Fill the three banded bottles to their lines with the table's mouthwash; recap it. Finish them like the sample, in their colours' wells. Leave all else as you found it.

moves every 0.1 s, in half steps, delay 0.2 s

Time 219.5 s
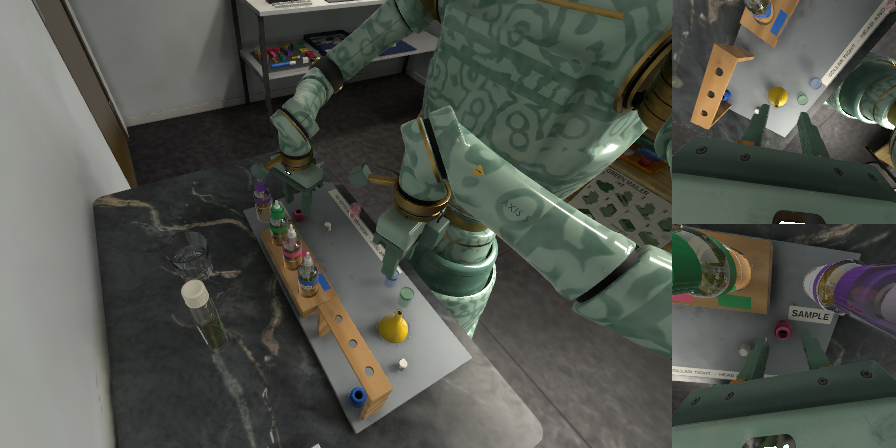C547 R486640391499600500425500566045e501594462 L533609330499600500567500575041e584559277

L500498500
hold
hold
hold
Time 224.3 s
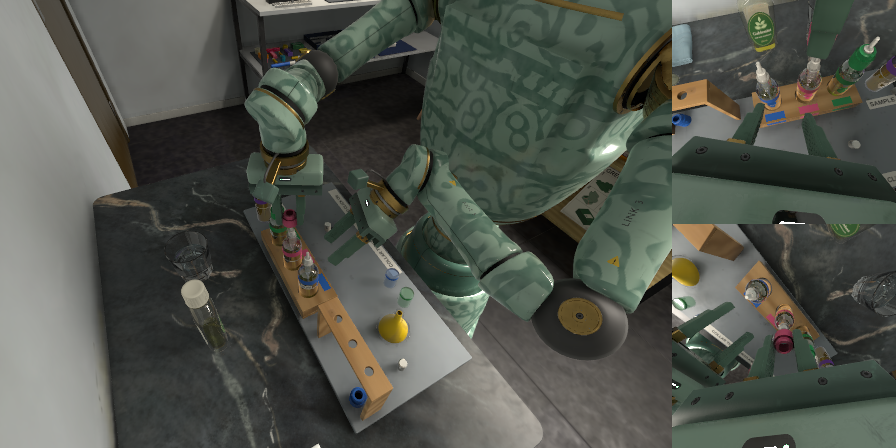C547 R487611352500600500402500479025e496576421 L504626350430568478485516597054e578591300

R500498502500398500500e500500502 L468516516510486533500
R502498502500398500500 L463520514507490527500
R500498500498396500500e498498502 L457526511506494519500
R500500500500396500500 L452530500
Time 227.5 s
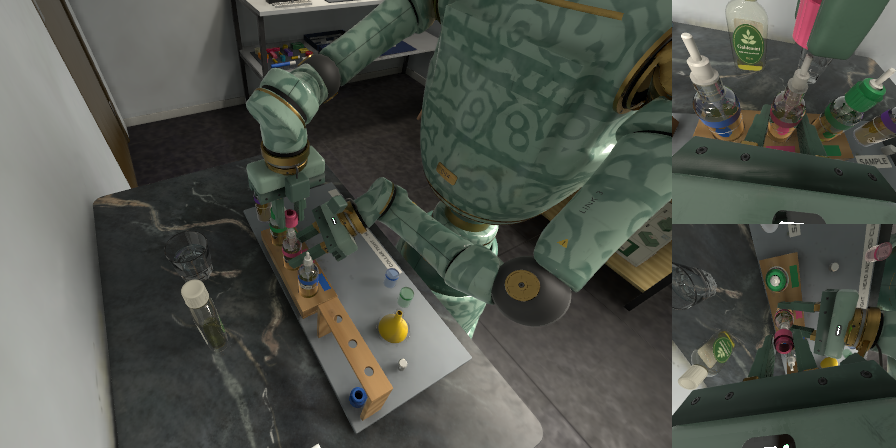C547 R487611352499600500585501552025e497578421 L485636353416547473469499595036e572595310

hold
hold
R500508500
R502516500
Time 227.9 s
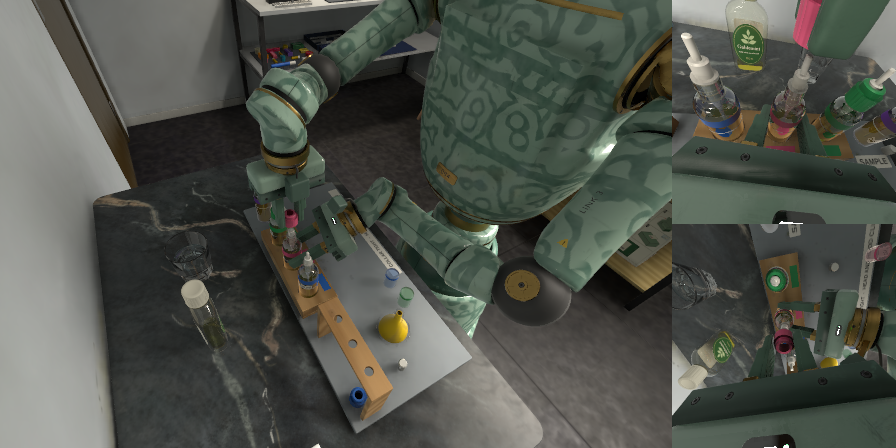C547 R487611352499600500585501552025e497578421 L485636353416547473469499595036e572595310

R502524502
R500532502
R500534502
R502532500
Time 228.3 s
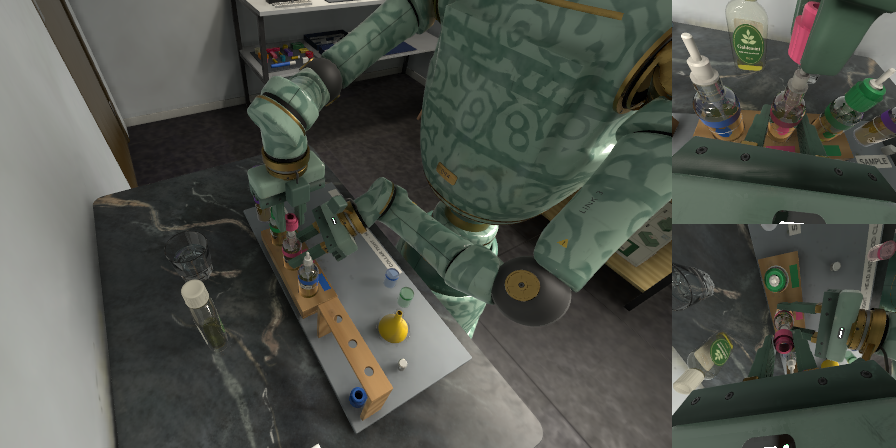C547 R487615353499600500585500552025e499581421 L485636353416547473469499595036e572595310

R500526500
R500520500
hold
hold
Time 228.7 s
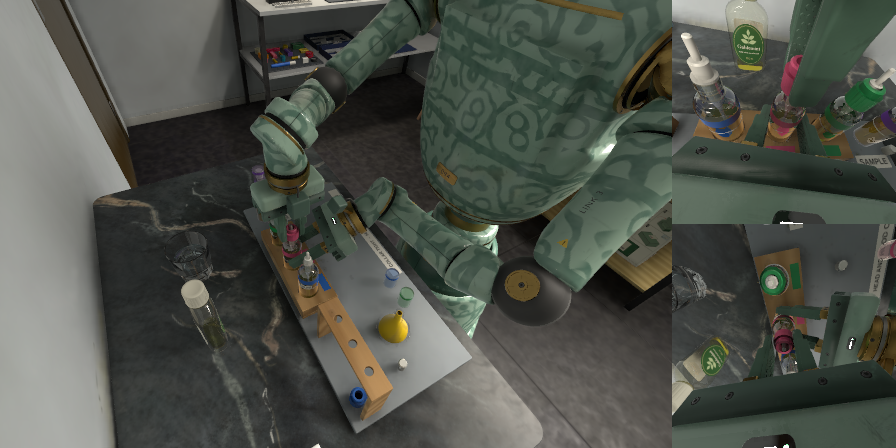C547 R487621353499600500585500552025e502584421 L485636353416547473469499595036e572594310

hold
hold
hold
hold
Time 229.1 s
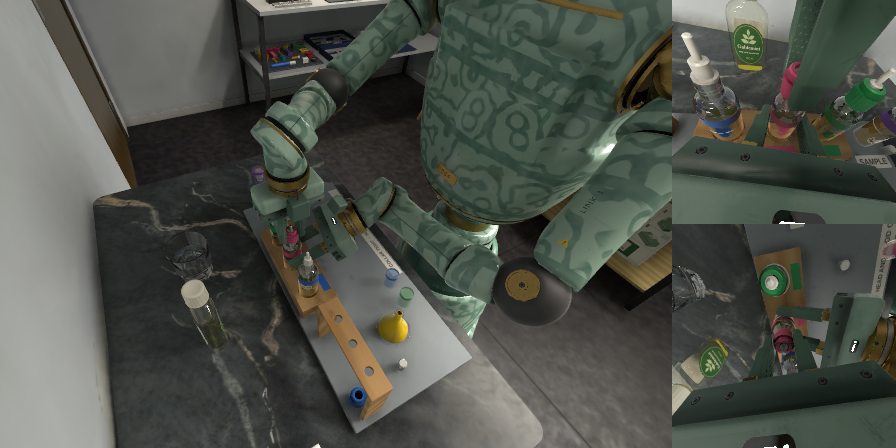C547 R487622353499600500585501552025e502584421 L485636353416547473469499595036e572594310

R500502502498546500500
R500502502498592500500
R500504500500608500500
R500504500500610500500
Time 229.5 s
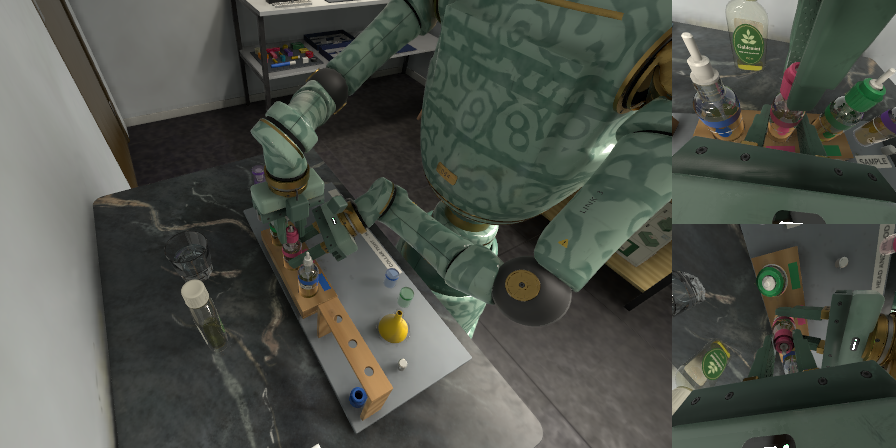C547 R487622353499600499595501532025e501584422 L485636353416547473469499595036e572595310

R500504500500612500500e498498502
R500504500500612500500
R500504500500610500500
R500504502500610500500
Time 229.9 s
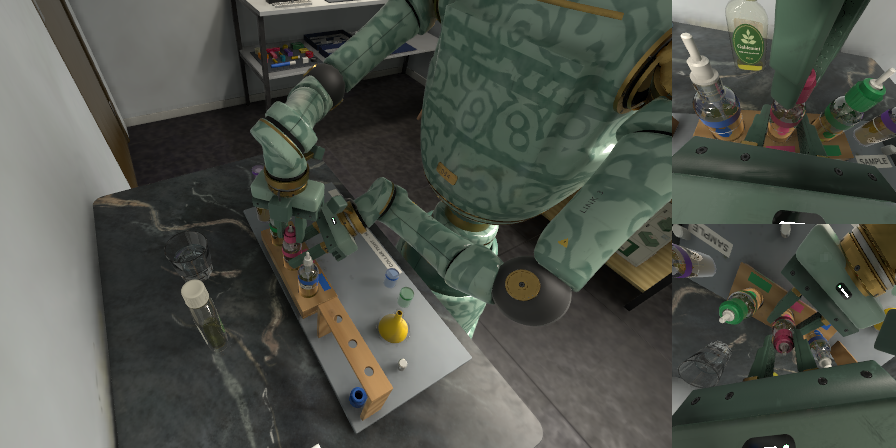C547 R487622353500600500588500453025e500582422 L485636353416547473469499595036e572594310

R500504502500612500500
R500504502500612500500e496498502
R500504500500610500500
R500504500500610500500
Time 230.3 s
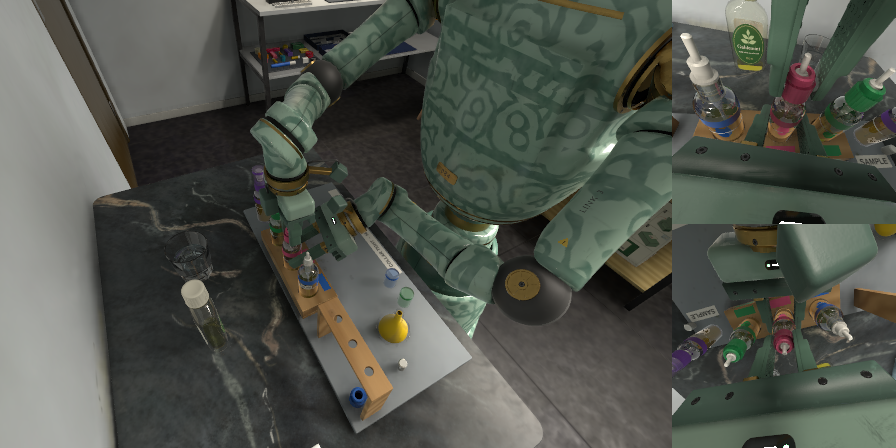C547 R487622353500600499526499403025e498581423 L485636353416547473469499595036e572594310

R500504502500612500500
R500504502500612500500
R500504502502610500500e496496500
R500504502502610500500
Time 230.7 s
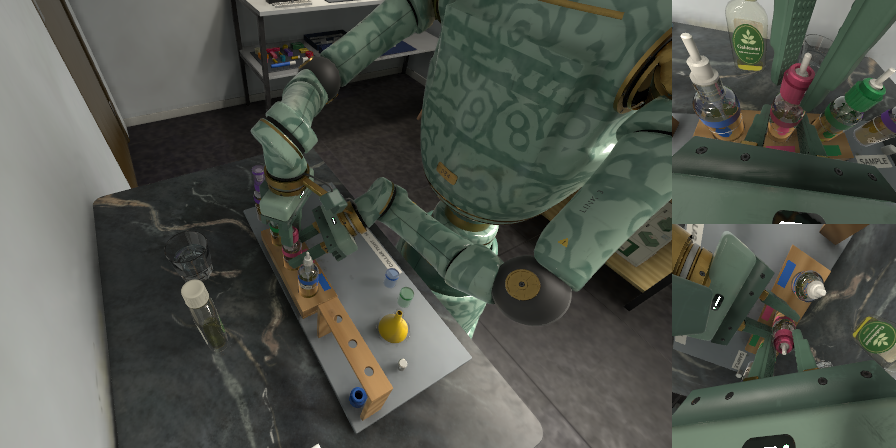C547 R487622352500600499447499415025e497579424 L485636353416547473469499595036e572594310

R500504502500610500500
R500504502500612500500
R500504502500612500500
R500504502502610500500e498496500
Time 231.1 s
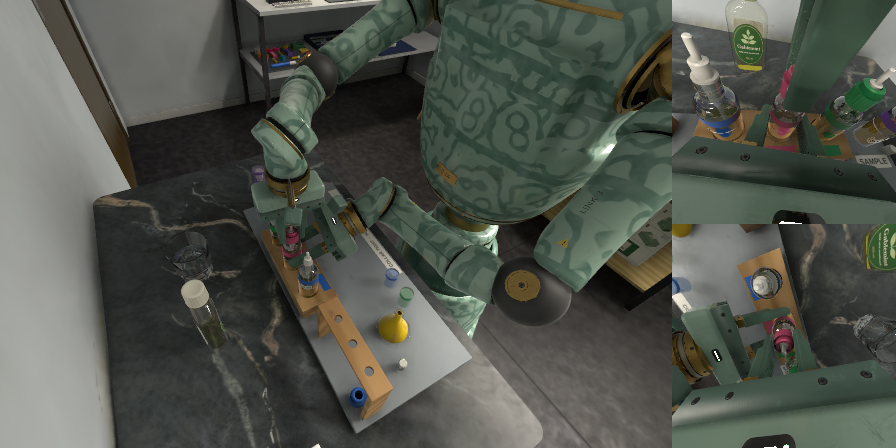C547 R487622352499600499402499480025e495577424 L485636354416547473469499595036e572595310

R500504502500610498500
R500504502500612500500
R500504502500612500500
R500504502500610500500
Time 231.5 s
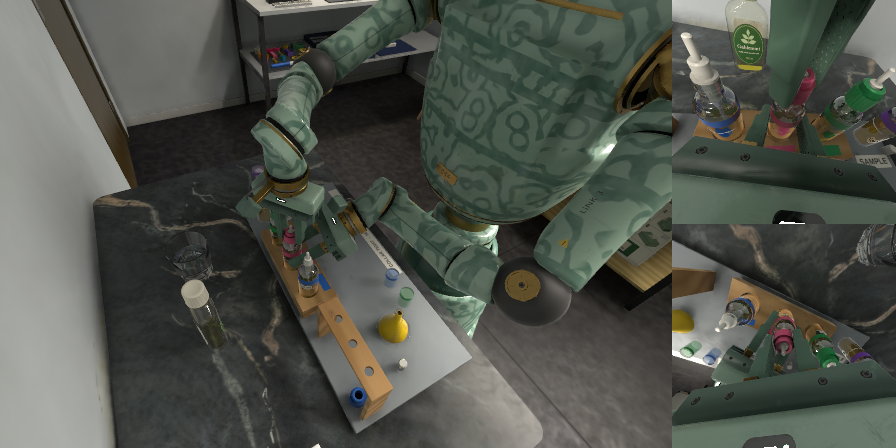C547 R487622352499600499418500557025e494575424 L485636354416547473469499595036e572595310

R500504502500610500500
R500504502500612500500e496494502
R500504502500612500500
R500504502500604500500
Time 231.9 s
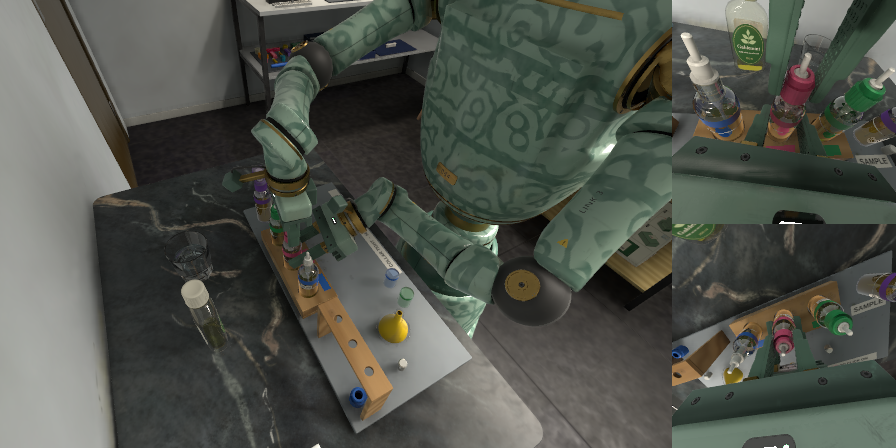C547 R487622352499600499486500599025e493573425 L485636354416547473469499595036e572594310

R500504502500566500500
R500504502500518500513
R500504502500460500500
R500504502500418500500
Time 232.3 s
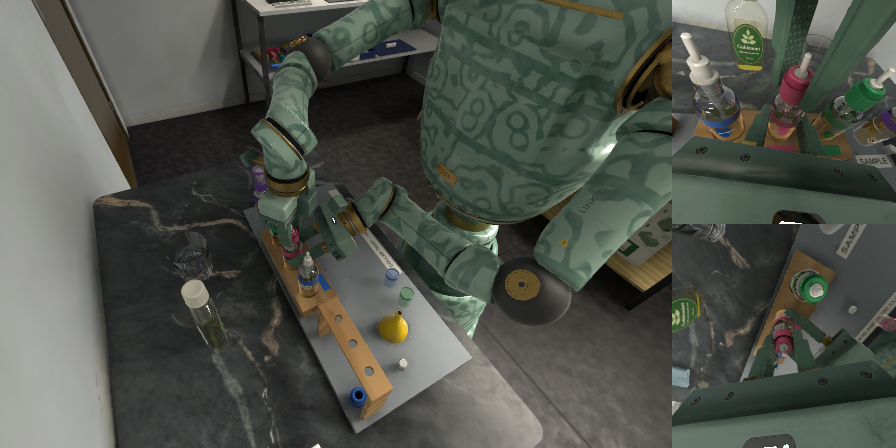C547 R487622353500600499543501590025e492571425 L485636354416547473469499595036e572594310

R502498500500398500500e508516497
R502498500500394500500
R500500500500394500500
R500500500500394500500
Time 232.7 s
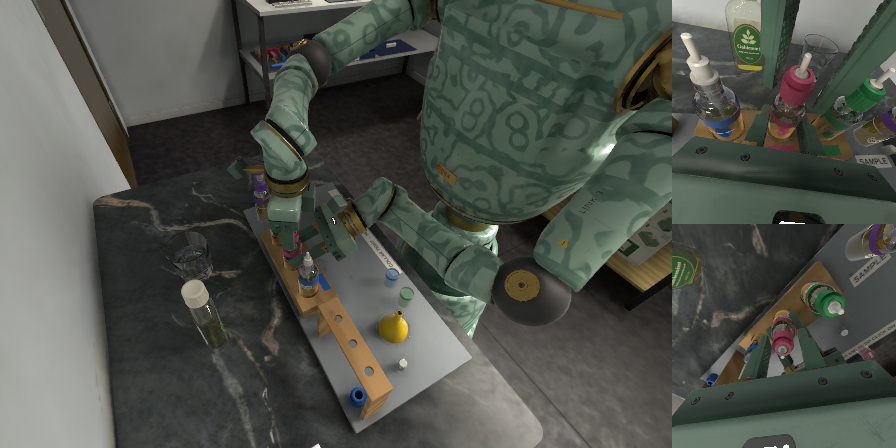C547 R487623353500600500485500599038e493574425 L485636353416547473469499595036e572595310

R502498500500394500500
R500498500500394500500
R500500500500394500500
R500500500500396500500e512514499
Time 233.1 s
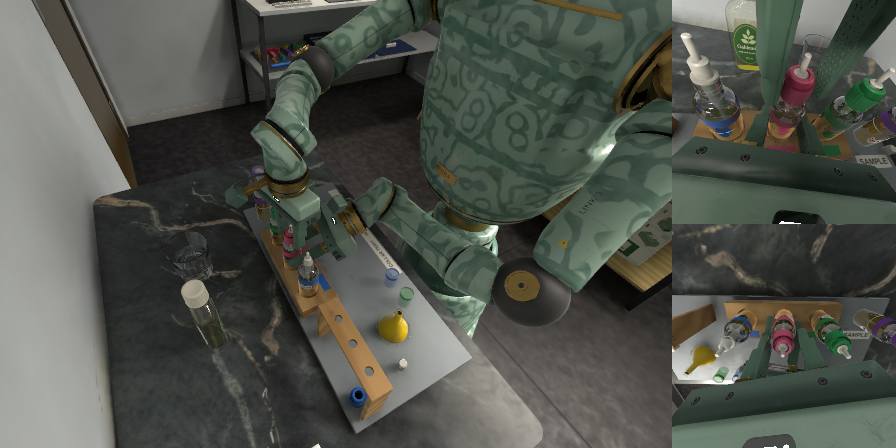C547 R487623353500600500419500559038e494576424 L485636353416547473469499595036e572595310

R502498500500396500500
R502500500500394500500
R500500502500394500500
R500500502498394500500
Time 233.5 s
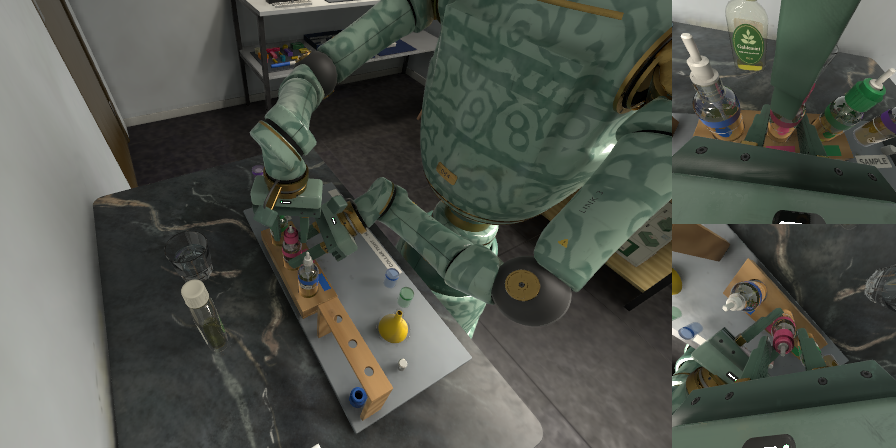C547 R487623352500600500401500485038e496578424 L485636353416547473469499595036e572594310

R500498500498394500500
R500500500500394502500e510512497
R500500500500394502500
R502500500500396500500
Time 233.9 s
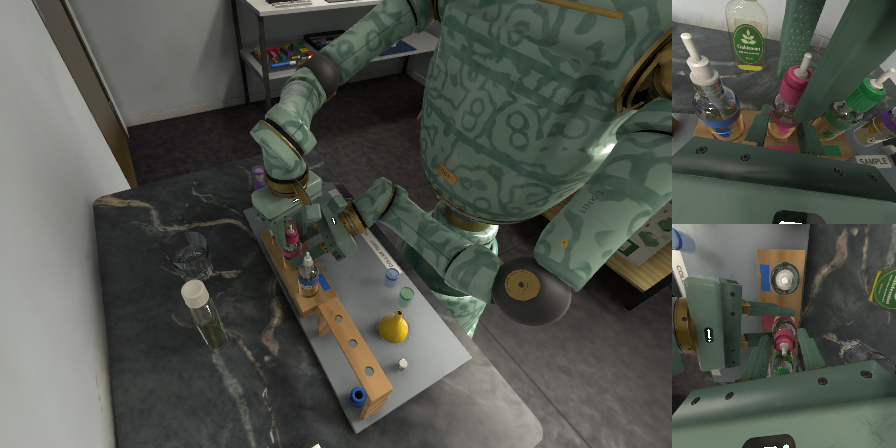C547 R487623353500600499442499419038e497580423 L485636353416547473469499595036e572594310

R502498500500396500500
R502498500500394500500
R500498500498394500500e508512497
R500500500498394500500
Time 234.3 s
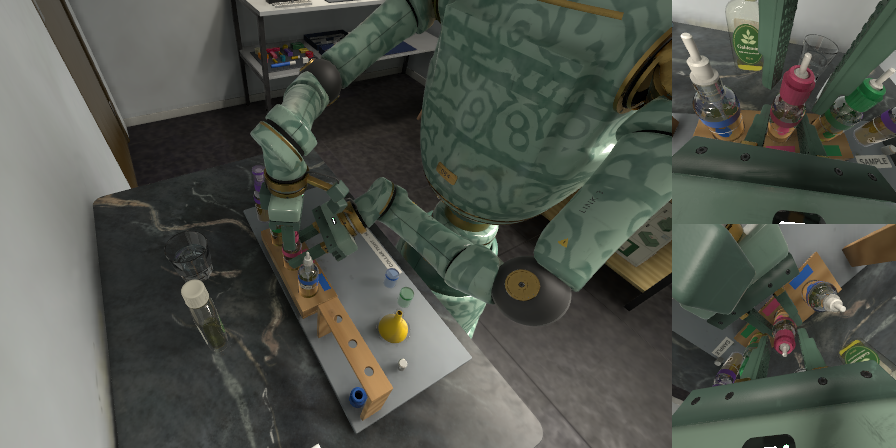C547 R487623353500600500516500401038e498581423 L485636353416547473469499595036e572594310

R500500500500394500500
R500498500500394500500
R500500502500396500500
R502500502500402500500
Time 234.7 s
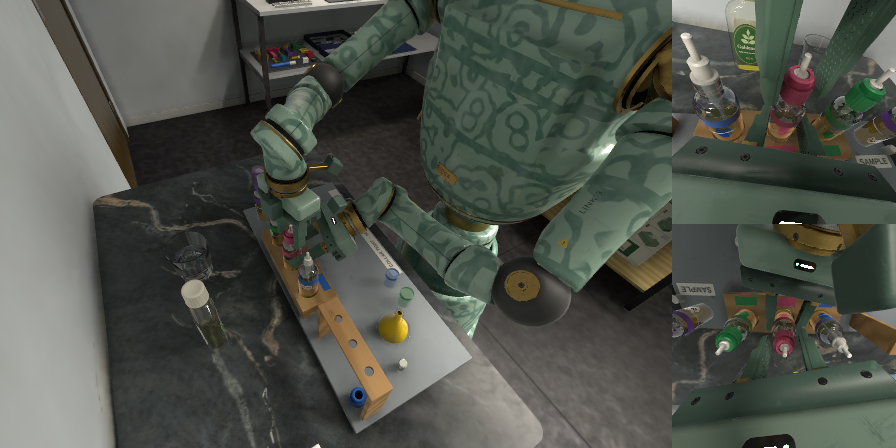C547 R487623353500600500582500442038e500583422 L485636353416547473469499595036e572595310

R502498500500438500500
R500500500500484500480
R500500500500540500500e504504500
R500500500500584500500
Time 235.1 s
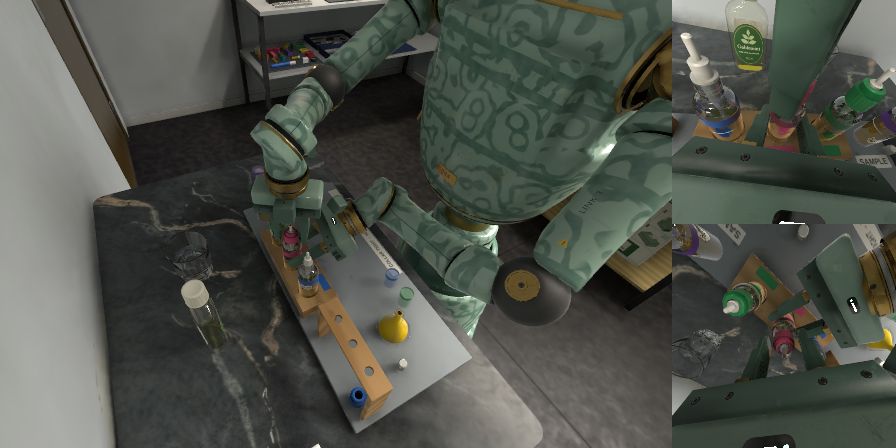C547 R487623353500600500600500495037e500583422 L485636353416547473469499595036e572595310

R500500500500604500500
R500500500500606500500
R500500500500606502490
R500500500500606502500e498498502
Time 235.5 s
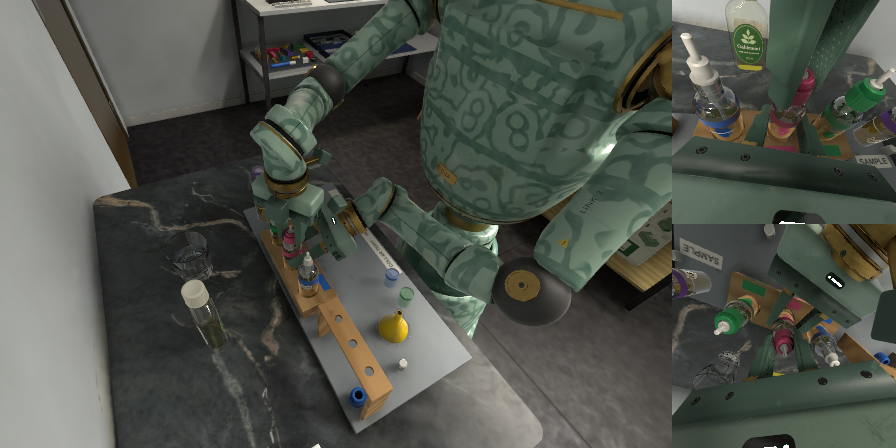C547 R487623353500600500579500439026e499582423 L485636353416547473469499595036e572594310

R500500502500606500500
R500500502500604500500
R500500500502604500500
R500500500502606500500
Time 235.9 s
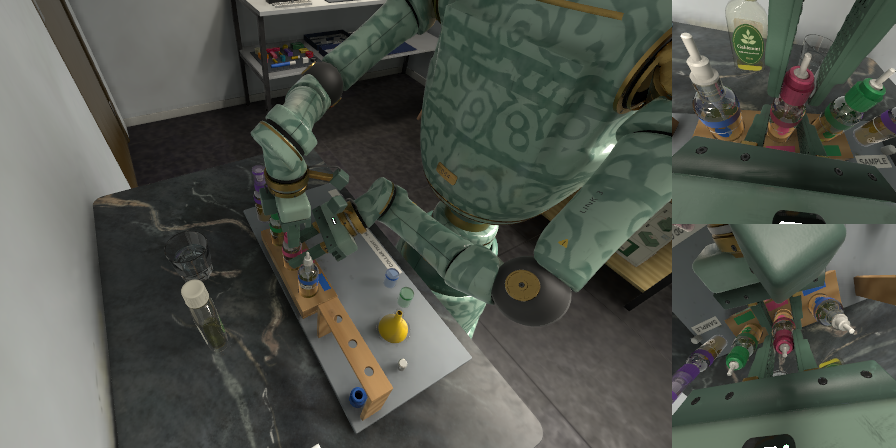C547 R487623353500600499512499401026e498581423 L485636354416547473469499595036e572594310

R500500502502606500500
R500500502502606500500e498496500
R500500502502606500500
R500500502502604500500
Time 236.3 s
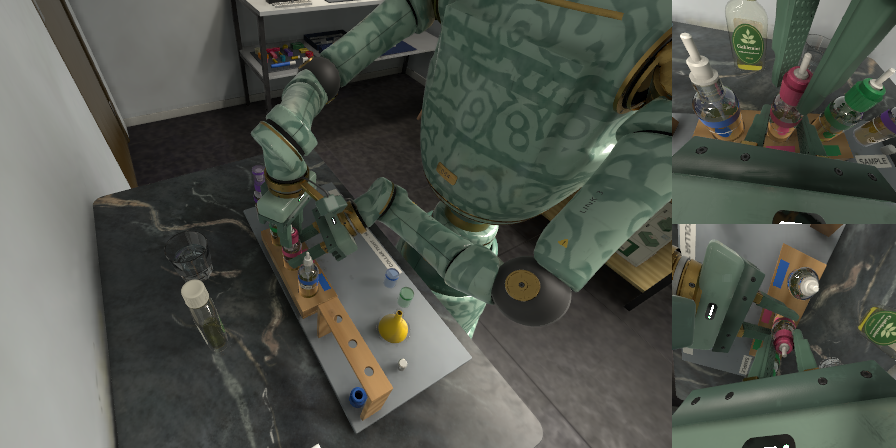C547 R487623352500600499439499421026e497580424 L485636354416547473469499595036e572594310

R500500502502604500500
R500500502502606500500
R500500502502606500500
R500500502500606498500e496496500
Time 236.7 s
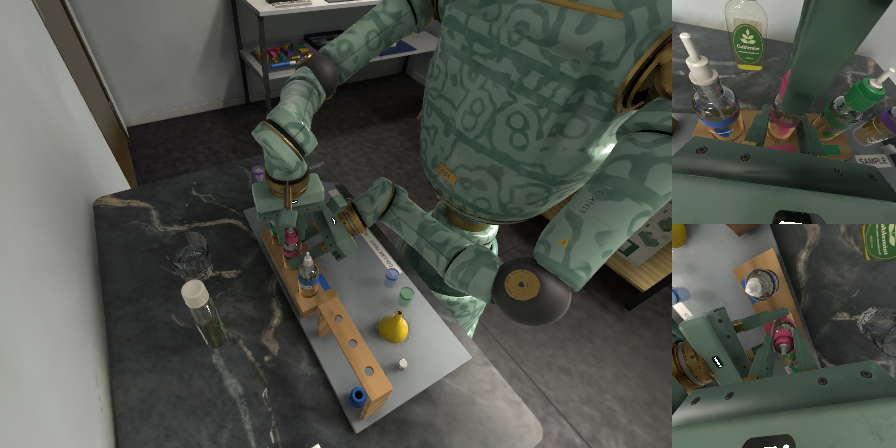C547 R487623352499600499401499487026e495578424 L485636354416547473469499595036e572594310

R500500502500606498500
R500500502502606500500
R502500500502606500500
R500500500500598500500
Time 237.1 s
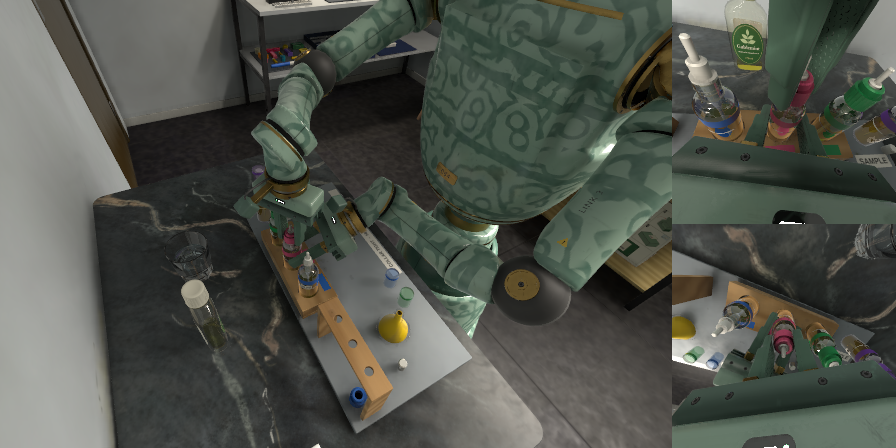C547 R487623353499600499421500562026e494576424 L485636354416547473469499595036e572594310

R500500502500562498500
hold
R500500500500504500500
hold
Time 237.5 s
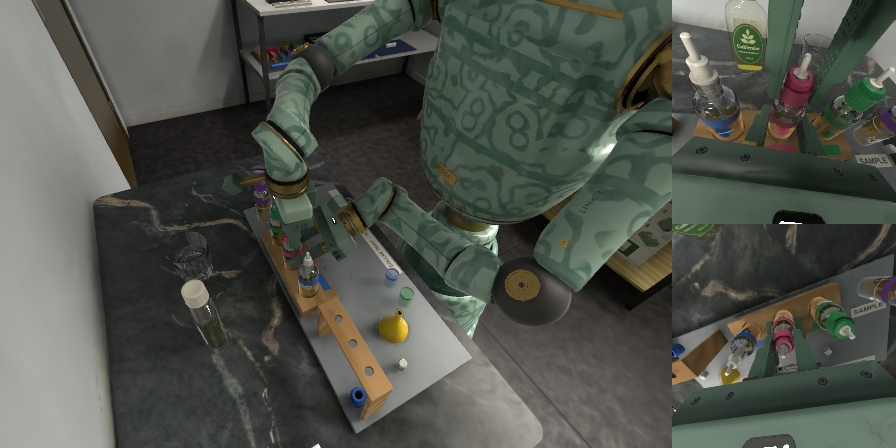C547 R487623353500600500467500594026e493574425 L485636354416547473469499595036e572594310

hold
hold
hold
hold
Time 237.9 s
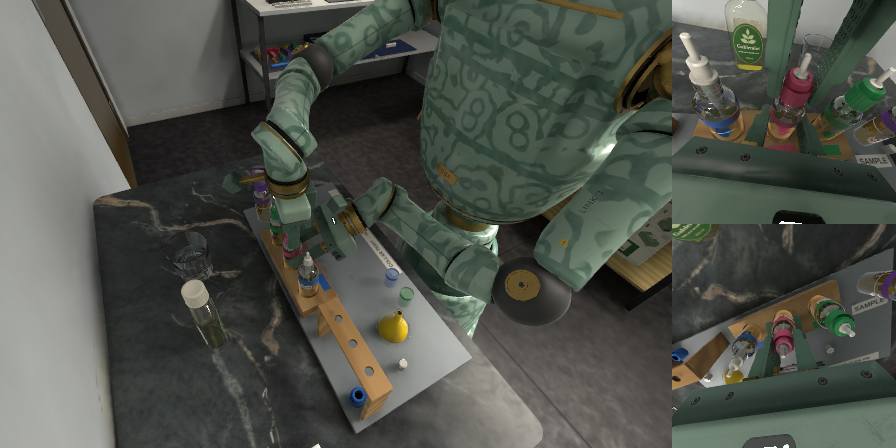C547 R487623352499600500467500595026e493574424 L485636354416547473469499595036e572594310

R500500502500544500500e500502502
R500500502500580500500
R500500502500560500500
hold
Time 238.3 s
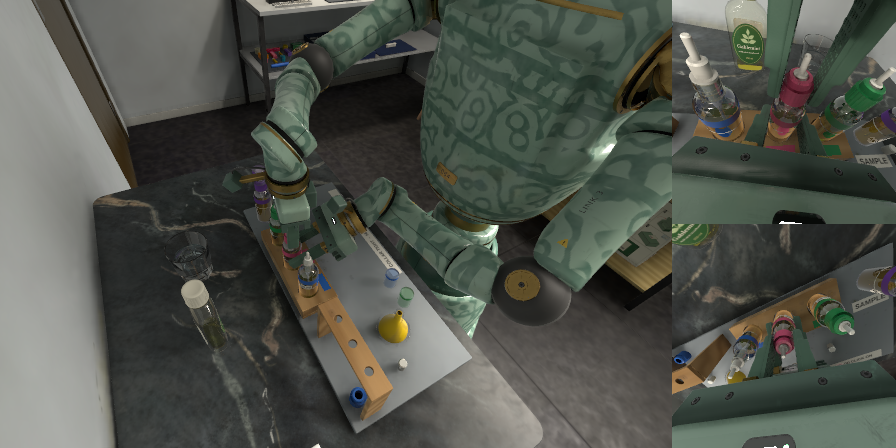C547 R487623353500600500488500599026e493574425 L485636354416547473469499595036e572594310

R502500500500506500500
hold
hold
hold
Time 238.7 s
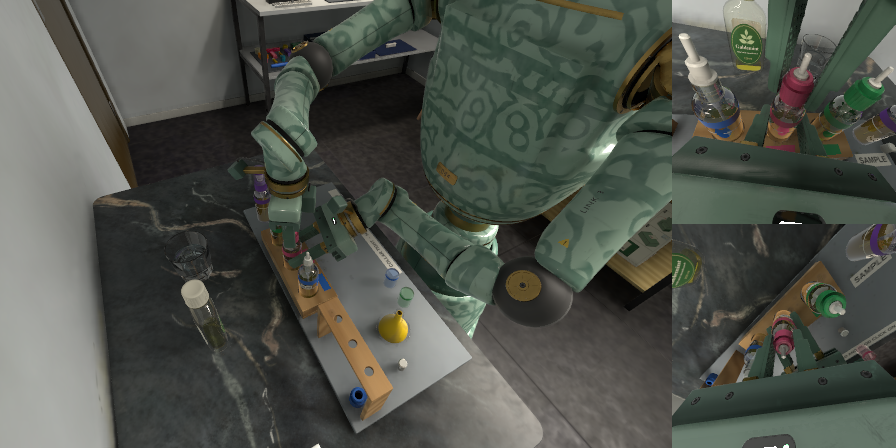C547 R487623353499600500505500600026e493574425 L485636354415547474471499596036e572594309

hold
hold
hold
hold
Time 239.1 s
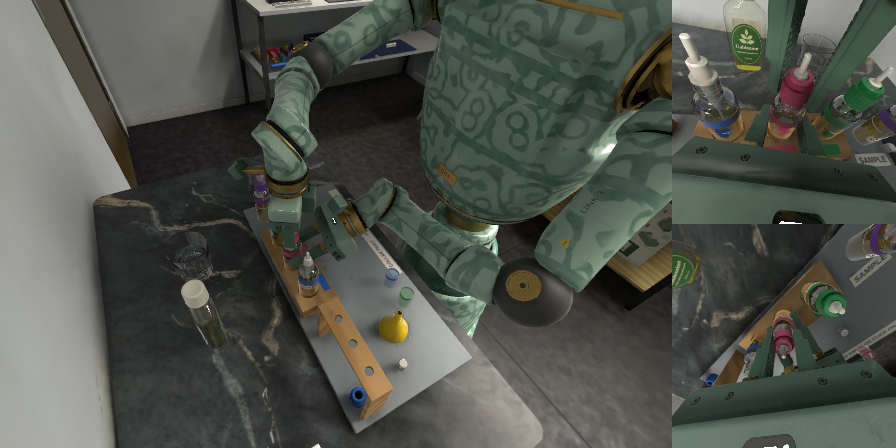C547 R487623353499600500505500600026e493574425 L485636354415547474470499596037e572594309

hold
hold
hold
hold
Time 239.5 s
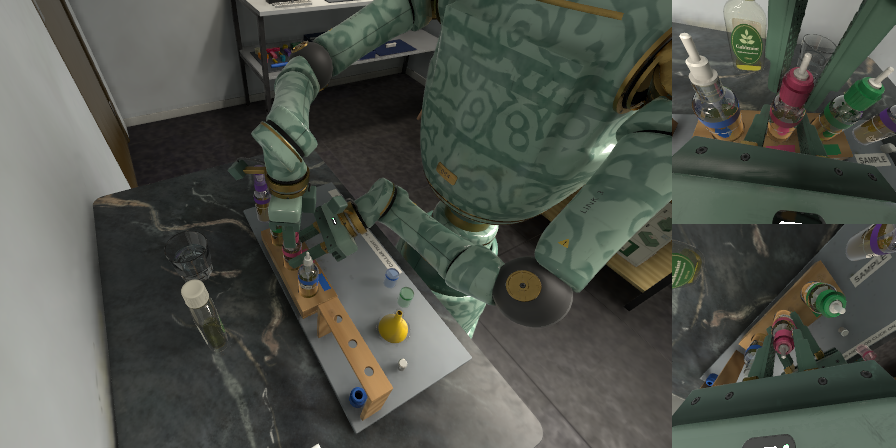C547 R487623353500600500505500600026e493574425 L485636354416547474470499595037e572594309

R500502500500502500514 L500500498500496500518
hold
hold
hold
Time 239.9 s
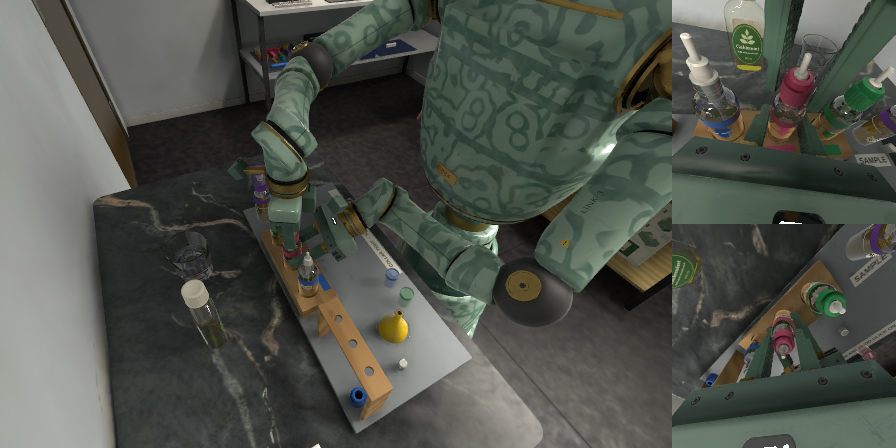C547 R487624353500600500505500600040e493574425 L485637353416547473469499595055e572594309

R500486502 L515490506
R500466502 L538478514
R502452500 L552474512498500498500
R502450500 L551480502496502496500e524506483
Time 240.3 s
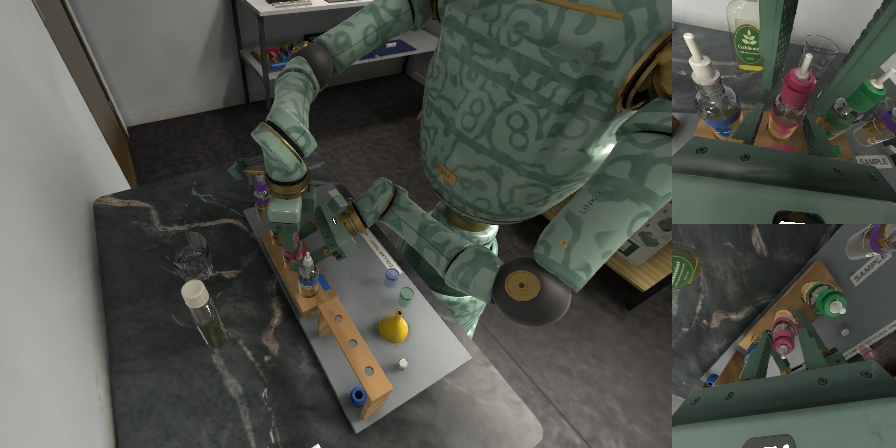C547 R487622353500600500506500600040e492572425 L487635354416547473469499595055e574596309

R500464500 L541490493489504493500e516498482
R500484500 L533496488476506487500e507496489
L527500487470508481500e501496494
L525500487467510480500e500496496
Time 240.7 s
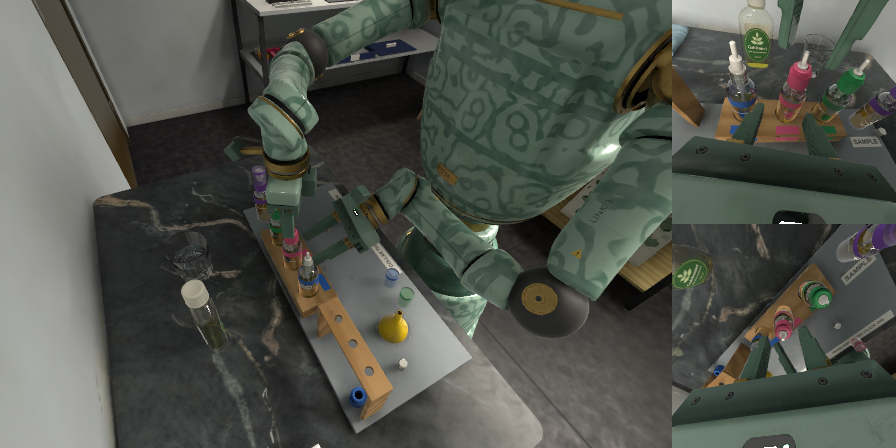C547 R487613353499600500506501600040e490567424 L497632354417549472471506595055e578596306

L524502485469510479478e500496496
L524502485469510479500e499496494
L524502485469510479500e500496496
L524502483469510477500e500496496
